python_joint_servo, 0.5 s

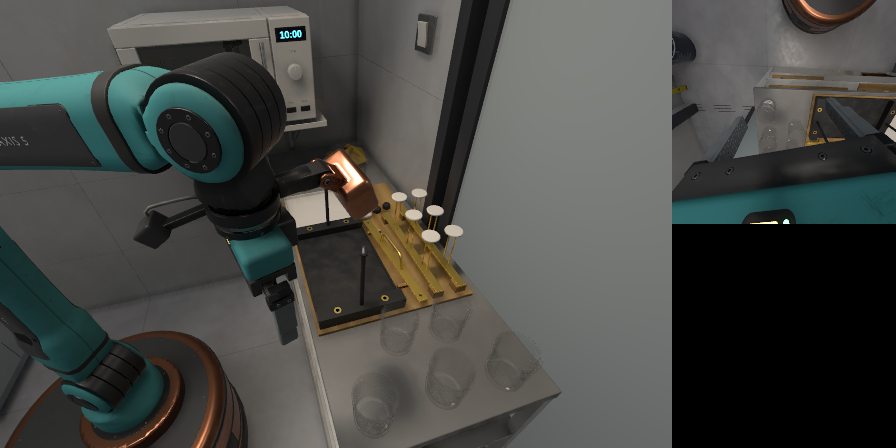R joints 46 -5 89 0 96 -46, 436 -384 1110, 0 0 -100, 0 100 0, 110. Base. Camera 389 -642 1420, 39 67 -63, 85 -52 -3
arm.servo_j([0.796, -0.091, 1.559, 0.001, 1.673, -0.795])
arm.gripper.move(0.110)
base.move(0.000, 0.000, 0.000)

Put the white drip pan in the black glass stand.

arm.servo_j([0.797, -0.087, 1.558, 0.001, 1.671, -0.797])
base.move(-0.032, 0.083, 0.000)
